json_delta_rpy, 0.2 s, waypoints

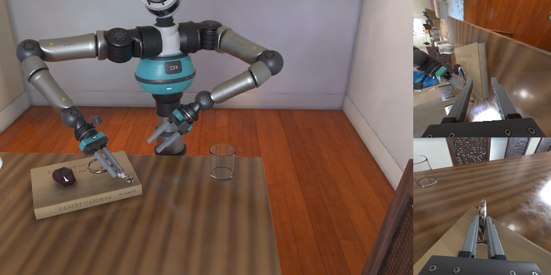R 355 -301 932, 70 39 -61, 49 -87 0, 15. L 262 -144 947, -2 -82 -58, 1 58 -82, 43. Camera 1432 -488 1611, -80 37 -47, 42 91 0

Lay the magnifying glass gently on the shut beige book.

{"right": {"position": {"x": -19.9, "y": -3.1, "z": -4.4}, "rotation": {"roll": 0.3, "pitch": -0.5, "yaw": 3.4}, "grip": 0.00}, "left": {"position": {"x": 0.5, "y": 0.2, "z": 0.2}}}
